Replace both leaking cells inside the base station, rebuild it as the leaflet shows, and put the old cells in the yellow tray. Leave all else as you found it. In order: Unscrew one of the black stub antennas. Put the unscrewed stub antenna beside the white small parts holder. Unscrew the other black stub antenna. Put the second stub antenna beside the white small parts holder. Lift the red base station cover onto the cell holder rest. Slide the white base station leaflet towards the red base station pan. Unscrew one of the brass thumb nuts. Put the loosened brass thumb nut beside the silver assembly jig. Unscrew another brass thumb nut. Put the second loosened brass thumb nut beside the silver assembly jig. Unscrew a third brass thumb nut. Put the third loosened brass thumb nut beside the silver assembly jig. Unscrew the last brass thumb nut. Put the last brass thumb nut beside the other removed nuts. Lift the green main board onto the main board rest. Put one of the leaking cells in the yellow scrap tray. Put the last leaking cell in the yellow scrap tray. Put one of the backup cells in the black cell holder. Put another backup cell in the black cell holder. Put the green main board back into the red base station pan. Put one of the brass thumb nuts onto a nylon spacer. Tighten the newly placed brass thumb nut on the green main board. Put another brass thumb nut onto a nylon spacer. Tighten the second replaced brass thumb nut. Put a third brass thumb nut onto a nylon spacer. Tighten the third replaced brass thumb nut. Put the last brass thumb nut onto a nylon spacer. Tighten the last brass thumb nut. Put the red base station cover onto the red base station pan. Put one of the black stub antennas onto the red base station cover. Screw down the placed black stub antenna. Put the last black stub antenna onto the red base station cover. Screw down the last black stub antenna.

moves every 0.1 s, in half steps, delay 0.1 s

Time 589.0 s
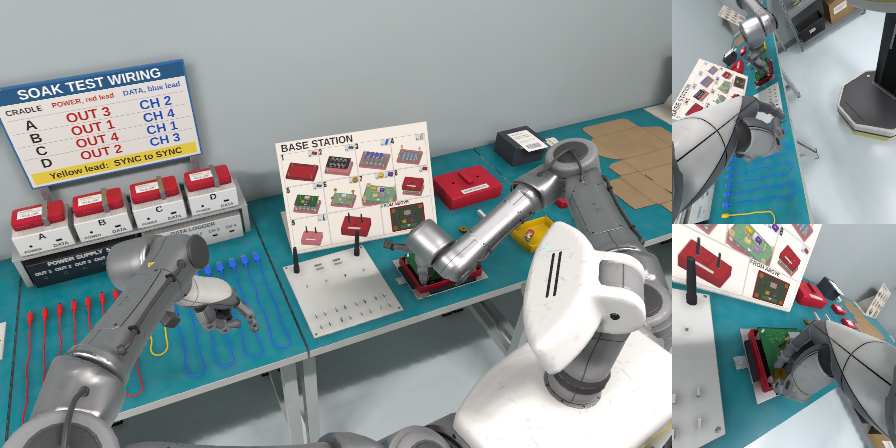C540 R551731482500600500538500592014t516533634i526564635m507563635r489546561e622655483 L443686401488599492420486441000t527415602i531381631m506456570r489459563e433620307

Rt500508498i499493498
R502498499t500507498m500497499
Rt500503499i499497499m500498499
Rt500500499i499500500m500500499
R502498499500494500500t500500499i500501500
R502498499500484500500t500499500m500501500
R502498499500456500500i500501499m500501500e536492497
R502498499500420500500t500498500i500502499m500502500
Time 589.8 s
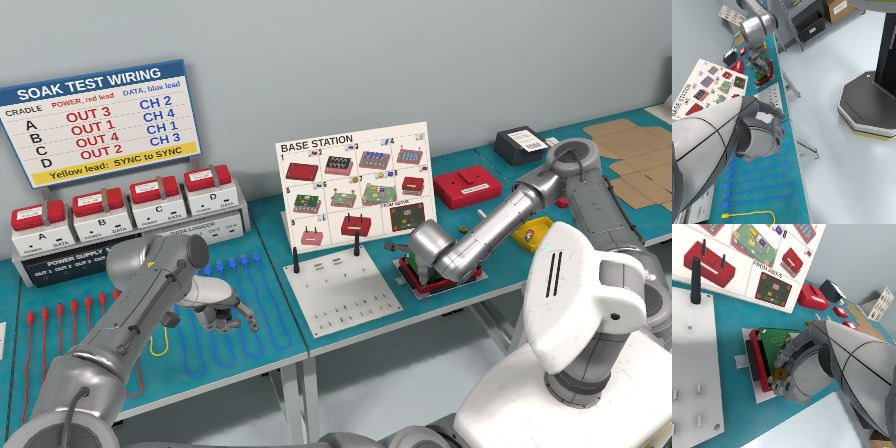C540 R551731482500600500530500595018t515531634i526566636m507565635r489546561e625654482 L443686401488599492420486441000t527415602i531381631m506456570r489459563e433620307

R504498499498396501500t499497500i500504500m500504500e601484483
R504500499500388503500t500498500m500504500
R504498499500388503500t500500501i500503500m500503500r500500501
R504498499500388503500t500501500i499503500m500503500r500498505e595474467
R503498500500388503500t500501500r500497507
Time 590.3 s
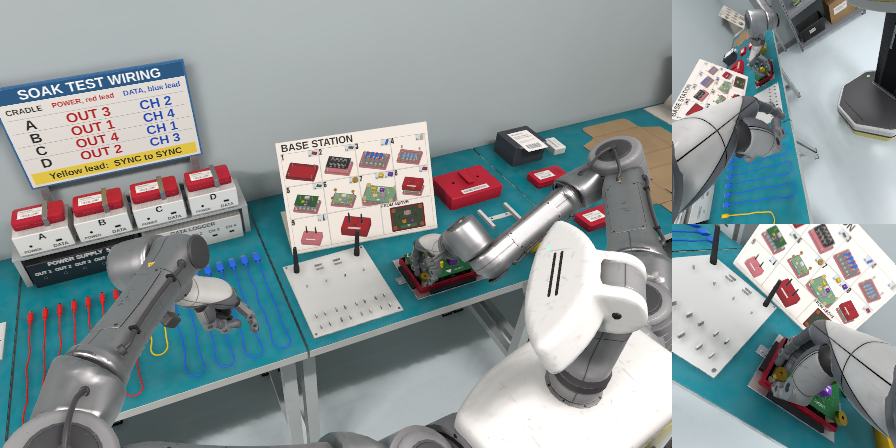C540 R551731482502600500442501582025t515529634i526570635m507570635r489546561e650649476 L443686401488599492420486441000t527415602i531381631m506456570r489459563e433620307

R503498500497388502500r500498507
R503496500498410504500r500499505
R501494502499440506500r500500503
R501496502500460503500r500500502e476458498
R502498499498466501500
